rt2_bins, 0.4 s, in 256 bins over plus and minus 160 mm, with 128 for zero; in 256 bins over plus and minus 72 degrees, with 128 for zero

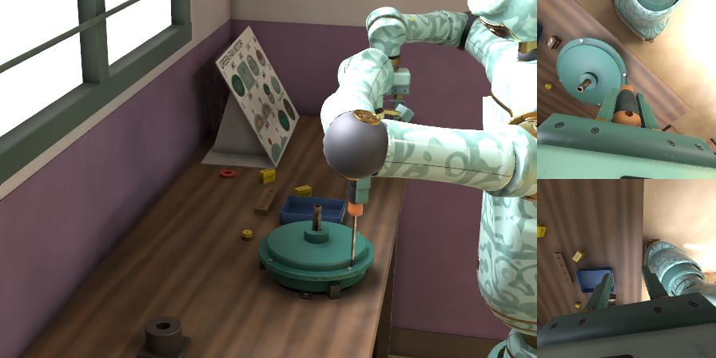R 381 -310 191, 0 0 -100, -99 -17 0, 52. L 380 122 205, 2 1 -100, -45 90 0, 31. Base. Camera 243 1558 801, 19 -91 -37, -98 -21 1

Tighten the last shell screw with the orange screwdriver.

0 128 128 128 128 128 128 134 128 127 135 127 128 210 203 128 128 128
